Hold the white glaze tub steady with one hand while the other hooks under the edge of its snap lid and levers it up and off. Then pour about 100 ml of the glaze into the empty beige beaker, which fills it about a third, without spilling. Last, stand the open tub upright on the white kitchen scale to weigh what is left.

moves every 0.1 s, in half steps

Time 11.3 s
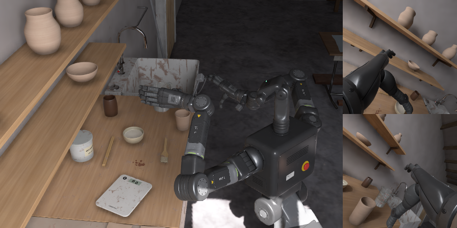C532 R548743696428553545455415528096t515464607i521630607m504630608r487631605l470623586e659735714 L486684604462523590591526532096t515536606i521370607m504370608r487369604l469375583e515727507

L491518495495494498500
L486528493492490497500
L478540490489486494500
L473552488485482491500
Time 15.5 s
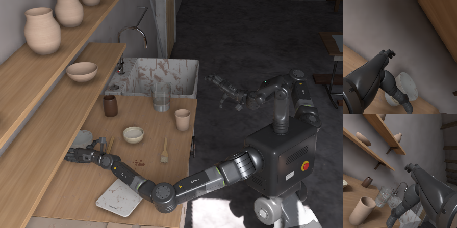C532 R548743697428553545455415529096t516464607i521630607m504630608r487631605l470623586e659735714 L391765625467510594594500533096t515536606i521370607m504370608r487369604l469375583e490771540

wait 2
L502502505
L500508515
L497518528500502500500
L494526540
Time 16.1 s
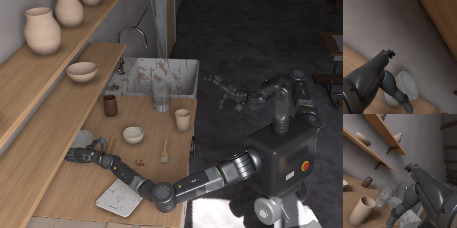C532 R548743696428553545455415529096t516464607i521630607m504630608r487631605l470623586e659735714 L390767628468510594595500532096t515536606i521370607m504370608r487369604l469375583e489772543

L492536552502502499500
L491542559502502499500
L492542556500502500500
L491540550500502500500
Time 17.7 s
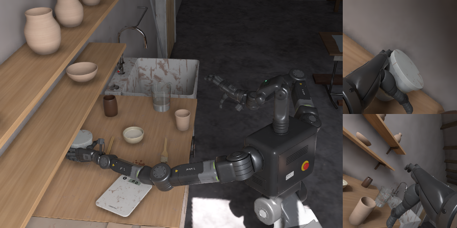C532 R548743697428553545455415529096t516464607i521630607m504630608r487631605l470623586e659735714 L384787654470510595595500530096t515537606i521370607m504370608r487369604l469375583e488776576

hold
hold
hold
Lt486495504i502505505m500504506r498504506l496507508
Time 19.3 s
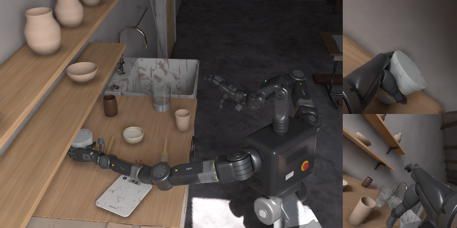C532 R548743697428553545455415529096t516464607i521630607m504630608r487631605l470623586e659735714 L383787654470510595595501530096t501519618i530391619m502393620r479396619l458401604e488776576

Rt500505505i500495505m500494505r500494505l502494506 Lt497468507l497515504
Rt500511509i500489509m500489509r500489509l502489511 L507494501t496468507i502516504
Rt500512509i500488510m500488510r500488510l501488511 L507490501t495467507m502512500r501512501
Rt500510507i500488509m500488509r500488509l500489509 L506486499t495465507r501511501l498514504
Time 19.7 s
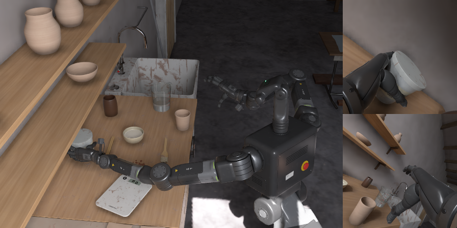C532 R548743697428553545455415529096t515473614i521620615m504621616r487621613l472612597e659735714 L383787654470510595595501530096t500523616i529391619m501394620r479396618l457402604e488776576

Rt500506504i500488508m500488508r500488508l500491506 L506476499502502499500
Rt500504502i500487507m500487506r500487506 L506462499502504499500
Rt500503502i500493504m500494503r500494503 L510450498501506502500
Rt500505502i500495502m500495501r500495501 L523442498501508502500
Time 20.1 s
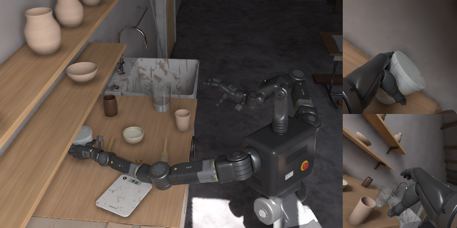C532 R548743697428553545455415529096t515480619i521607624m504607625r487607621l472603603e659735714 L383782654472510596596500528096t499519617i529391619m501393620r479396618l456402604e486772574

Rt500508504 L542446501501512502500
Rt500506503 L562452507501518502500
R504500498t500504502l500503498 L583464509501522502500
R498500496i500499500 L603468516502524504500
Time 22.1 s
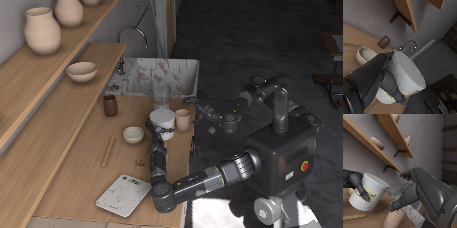C532 R517751664433553552458415532096t515490624i521603625m504604625r487605621l472602604e604735696 L488769671557506582582506443096t499520617i529390619m501393620r479396618l456402604e490770540

R481502476e469504474 L567502512500518500500
R488502483 L547498508500512500500
R496500491 L528498503
L513496501
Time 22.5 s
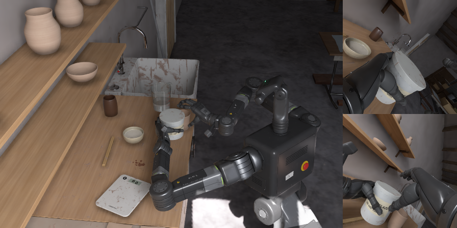C532 R513752661433553552458415532096t515490624i521603625m504604625r487605621l472602604e600736693 L498771672564506577576506436096t499520617i529390619m501393620r479396618l456402604e489770542

L506496499500502500500
hold
hold
hold
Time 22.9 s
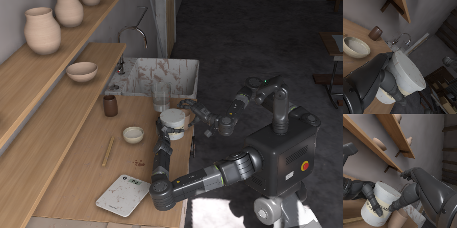C532 R513752661433553552458415532096t515490624i521603625m504604625r487605621l472602604e600736693 L498771672565506576576506435096t499520617i529390619m501393620r479396618l456402604e489769543

hold
R504496498
R505496498
hold
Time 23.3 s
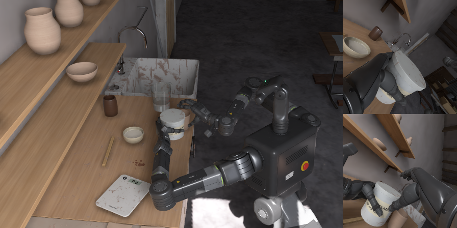C532 R513752661433553552458415532096t515490624i521603625m504604625r487605621l472602604e600736693 L498771672565506576576506435096t499520617i529390619m501393620r479396618l456402604e489769543

hold
hold
R499498503 L505494498499500503500
R494498507 L505494496497498503500
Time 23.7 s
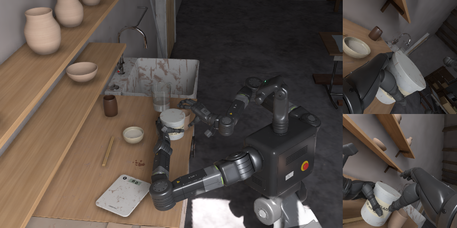C532 R513752661433553552458415532096t515490624i521603625m504604625r487605621l472602604e600736693 L498771672565506576576506435096t499520617i529390619m501393620r479396618l456402604e489769542

R490498511501502502500 L505492496495498504500
R484498514
R482500514 L505494498499500503500
R482500514
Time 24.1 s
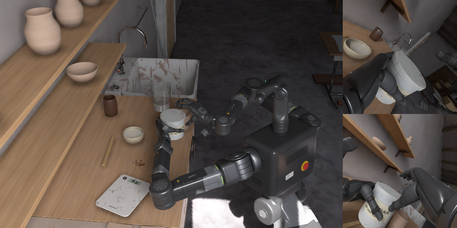C532 R509752663433553552459415532096t515490624i521603625m504604625r487605621l472602604e600737693 L498770672564509577576506436096t499520617i529390619m501393620r479396618l456402604e489767542

R485500515
R487498515e499496498
R490494511
R492490508
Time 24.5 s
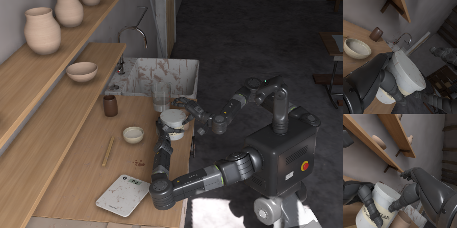C532 R506753666433553553459415533096t515490624i521603625m504604625r487605621l472602604e600736693 L498771672564509577576507436096t499519617i529390619m501393620r479396618l456402604e489768542

R495490504t500501500
R498488505
R500488504t500505501
R502486504t500506502
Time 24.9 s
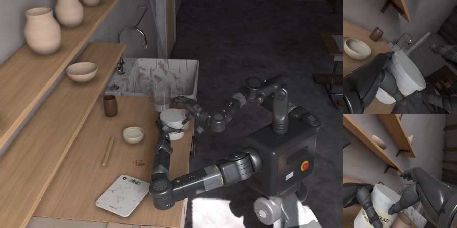C532 R505751667433553552458415533096t515484622i521603625m504604625r487605621l472602604e600736693 L498770672564509577576506436096t500519618i528390619m501393620r479396618l456402604e489767542

R501484502t500508503
R501482502t500509503
R503482501t500511504
R503482501t501513504
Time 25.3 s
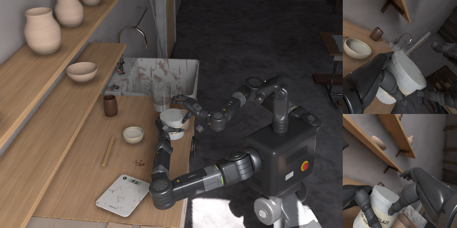C532 R504749667433553552458415533096t515484622i521603625m504604625r487605621l472602604e600735693 L498770672564509577577506436096t501519618i528390619m501393620r479396618l456403604e489767542

R503484503t501513504
R502488504t501514504
R502490504
Rt500515504
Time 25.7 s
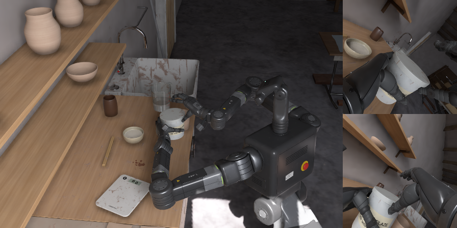C532 R504748667433554552458416533096t515485622i521603625m504604625r487605621l472602604e600735693 L498770672564509577577505436096t502519618i528389618m501393620r479396618l456403605e488767542

Rt500516504
Rt500517504
Rt500517504
R502492504497502499500t500509502i500508496m500506498r500507498l500504497
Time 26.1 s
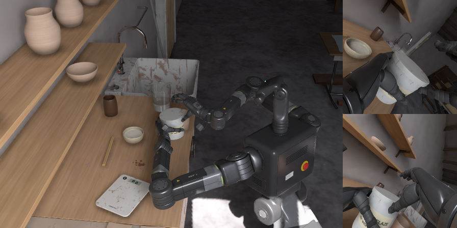C532 R504748667433554552457416533096t515487623i521603625m504604625r487605621l472602604e600735693 L498770672564509577577505436096t502519619i528389618m501393620r479396618l455403605e488767542

R501492506492502492500t500501499i500511495m500512495r500512495l501508494
R497490508486500484500t500493494i500514492m500512493r500515492l500513491e504486498
R495492509483500477500t502485488i500520487m500516489r500514490l498516487
R493496510479500472500t502485486i500514489m500513490
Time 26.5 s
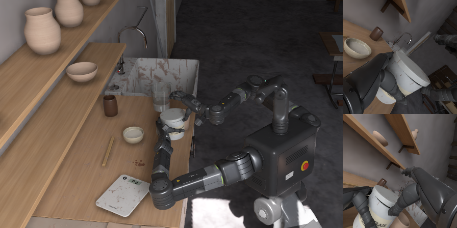C532 R503747668440565547449424540096t515479617i521617618m504619617r487621613l473613596e601732693 L498770672564509577576506436096t501519618i528390619m501393620r479396618l455403604e489767542

R492502508475500469500t500488492i500510492m500509494r500507494
R490506511475500469500l499504496e493488490
R490508511475500469500t497496498l499504496e494474487
R490508511476500471500l499504496e496468482
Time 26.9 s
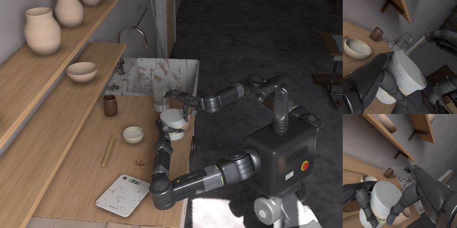C532 R502749670455581536436442550096t515468611i521627610m504628611r487627607l471618592e601730691 L498771672564509577576507436096t501519618i528390619m501393620r479396618l455403604e489767542

R491510509479500472500t498499499l499504495e496468480
R491512509479500472500t499500500e490476478
R491514509479500472500e486486478
R491514509478500475500e482486475
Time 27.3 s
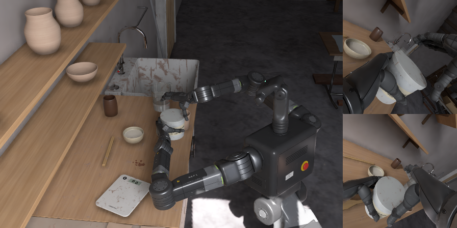C532 R499753672475595520426468559096t515467610i521627610m504628611r487628607l471620589e599725687 L498771672564509577576507436096t501519618i528390619m501393620r479396618l455403604e489767542

R487512506478500475500l499503497e478492470
R487510506480500474500
R485512505479500472500
R488516503480500474500
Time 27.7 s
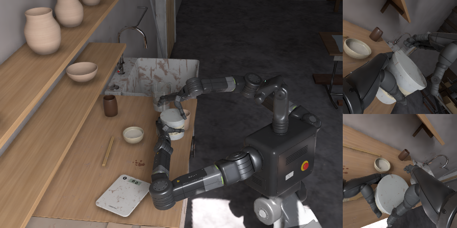C532 R497757672494600505422492562096t515467609i521627610m504628611r487628607l470623586e593725681 L498771672564509577576507436096t501519618i528390619m501393620r479396618l455403604e489767542

R494520501481500478500
R502518499486500484500
R509512496493500490500
R516504491
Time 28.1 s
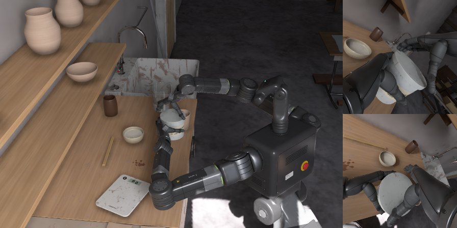C532 R496761672507600495422509562096t515467609i521627610m504628611r487628607l470623586e589728676 L498771672564509577576507436096t501519618i528390619m501393620r479396618l455403604e489767542

R518500487e509490505
R519498489502500504500e514484511
R516496491e514482507
R511494495505500507500
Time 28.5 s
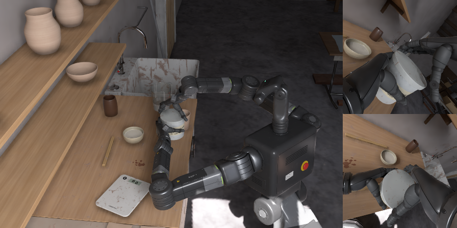C532 R499761670506600496422507562096t515467609i521627610m504628611r487628607l470623586e591725678 L498770672564509577576507436096t501519618i528390619m501393620r479396618l455403604e489767542

R504496498509500509500
R499496503509500511500
R497494503508500512500
R497492503506500508500
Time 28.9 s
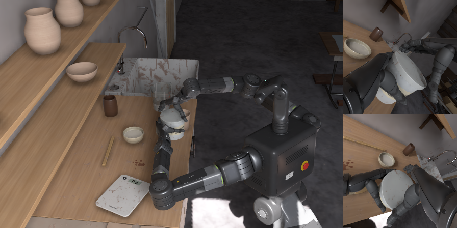C532 R498761670499600501421498562096t515467609i521627610m504628611r487628607l470623586e593724680 L498771672564509577576507436096t501519618i528390619m501393620r479396618l455403604e489767542

hold
R503496501501500502500
hold
hold
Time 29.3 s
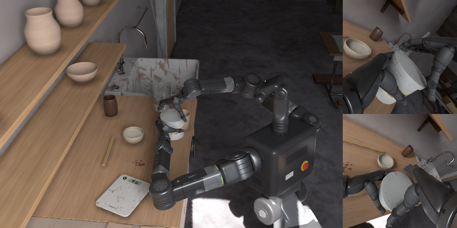C532 R497760671497600503421496562096t515467609i521627610m504628611r487628607l470623586e594724680 L498771672564509577576507436096t501519618i528390619m501393620r479396618l455403604e489767542

R504502500502500499500t500502502i500495503m500496502r500497502l501497503
R504504500t500509507i500490508m500491507r500492507l502492508
R505504498t501512508i500487509m500488509r500489509l502490510
Rt501510506i500488508m500488508r500488508l501491508
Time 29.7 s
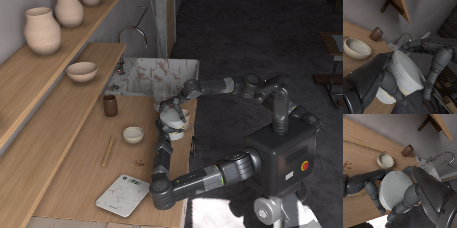C532 R498761671498600503421496562096t515473615i521619617m504620617r487621613l472616593e593724680 L498771672564509577576507436096t501519618i528390619m501393620r478396618l455403604e489767542

Rt501500501i500496503m500491506r500491506l500493506
Rt500497498i500497501m500502498r500496502l500497502
Rt499502500i500496501
R504498498t499505501
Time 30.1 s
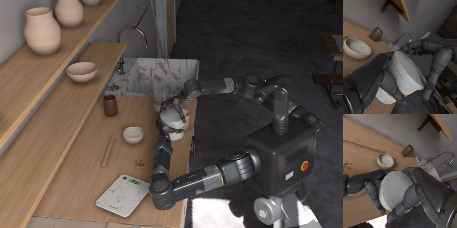C532 R498761671498600503421496562096t515472614i521616618m504617619r487612618l472608600e593724680 L498771672564509577576507436096t500519618i528390619m501393620r478396618l455403604e489768542

Rt500508504i500492504m500496502r500498502l499499500
Rt500506503i500491504m500494503r500497502
Rt500506503i499489505m500494503r500495503l499499501
Rt500506502i499488505m500495502r500496501
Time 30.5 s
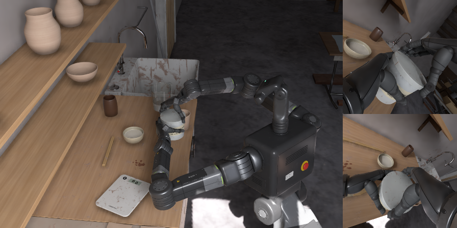C532 R498761671498600503421496562096t516478617i522616619m504615620r487611620l472604602e593724680 L498771672564509577576507436096t500519618i528390619m501393620r478396618l455403604e489768542

Ri499487505
Ri499489504
hold
R504496498t498504501r501498501
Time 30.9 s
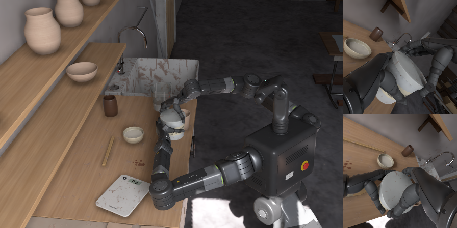C532 R498761671498600504421496562096t516479618i521615619m504614621r487611619l472605602e594724680 L498771672564509577576507436096t500519618i528390619m501393620r478396618l455403604e489767542

R504492498
R504482498
R504468498t497503501m501496501r501497501
R504452500
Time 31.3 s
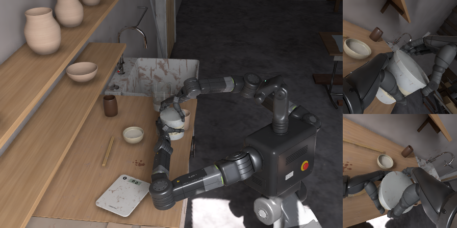C532 R497759671498600503421496562096t516479618i521615619m504615621r487611620l472605602e593723679 L498770672564509577576507436096t500519618i528390619m501393620r478396618l455403604e489767542

R504440500
R504442500i499488505
R504452498
R506472504
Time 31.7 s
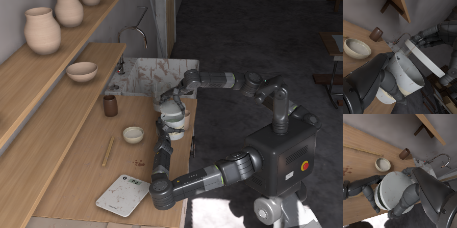C532 R498749671498600503421496562096t515478617i521615619m504614621r487611620l472605602e593719676 L498770672564509577576507436096t500519618i528390619m501393620r478396618l455403604e489767542

R508488512502502499500
R509502531500506500500 L504498500498500501500
R512508547500508500500e508504514 L506502499498502501500
R516514565500510500500e512506521 L507508497497504499500
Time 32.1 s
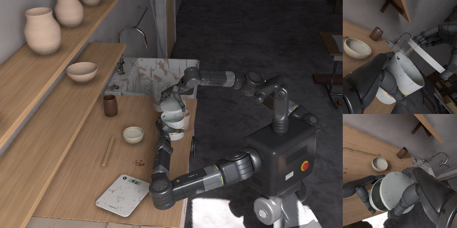C532 R498747675498600504423496563096t515478617i522615620m504614621r487611620l472605602e594719678 L498771672564510576576506436096t500519618i528390619m501393620r478396618l455403604e489767542

R519516577500512500500 L511512495497504497500
R519520583500514500500 L516512497497504497500
R521520587501514502500t497503500r501496501 L524508500497506499500
R520518585501514502500 L532502503497508499500
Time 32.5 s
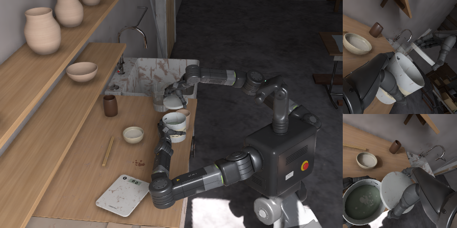C532 R502752693499600504429496571096t515478617i522615620m504614621r487611620l472605602e598722684 L501774671567510574574503433096t500519618i528390619m501393620r478396618l455403604e488766542

R520518585500514500500 L538494507497508497500
R521520587500514500500 L547488512497506497500
R521520587501514502500 L552480514497506499500
R521520587501516502500 L556472517497504499500
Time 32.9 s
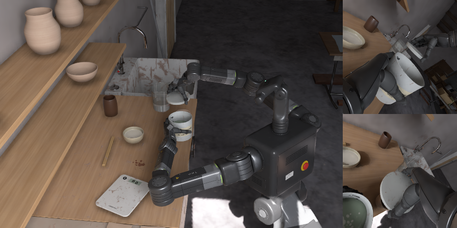C532 R505756711499600504437496577096t515479617i522615620m504615621r487611620l472605602e600726688 L509773673570511570571501429096t500519618i528390619m501393620r478396618l455403604e487765545

R520518585500516500500e496514502 L555460520497502499500
R519518583500514500500t498502501 L552456519
R520518585501514502500 L547456516500502500500
R519522583501514502500 L540464515e492490527
